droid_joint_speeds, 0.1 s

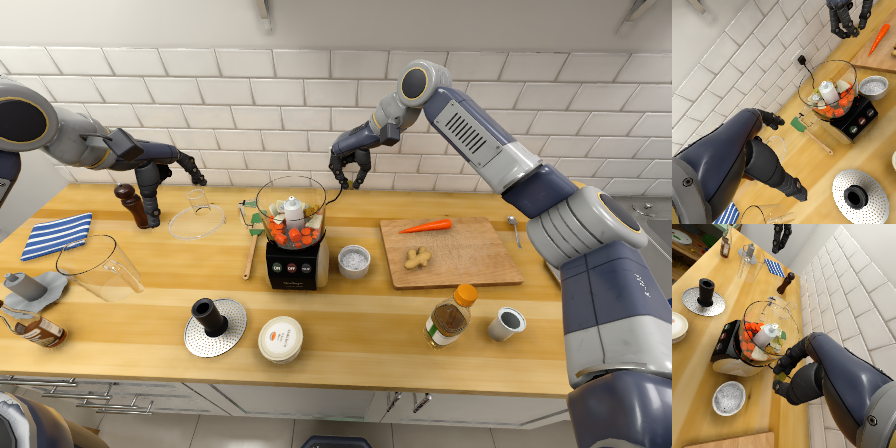R joints 16 87 -65 58 93 -78 -32, 595 -8 290, 0 0 -100, 31 95 0, 9, tips 15 31 124, 24 52 125, 6 59 125, -10 43 55, -22 42 51. L joints 69 83 -54 104 80 -91 14, 474 300 336, 1 0 -100, -97 26 0, 96, tips 15 12 123, 23 -106 124, 6 -106 125, -10 -40 66, -21 -39 60. Torso joints 694. Base. Head 2 46. Camera 115 4 656, 69 2 -72, 4 -100 0

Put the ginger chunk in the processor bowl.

[-0.75, 0.11, 0.00, -0.61, 0.25, -0.22, -0.71, 1.00, 0.000, 0.000, 0.000, 0.000, 0.000, 0.000, 0.000, 0.000, 0.000, 0.000, 0.000, 0.000, 0.000, 0.000, 0.000, 0.00, -0.01, 0.00, 0.00, 0.00, 0.00, 0.00, 0.00, 0.000, 0.000, 0.000, 0.000, 0.000, 0.000, 0.000, 0.000, 0.000, 0.000, 0.000, 0.000, 0.000, 0.000, 0.000, 0.003, 0.000, 0.000, 0.00, 0.00, 0.00]
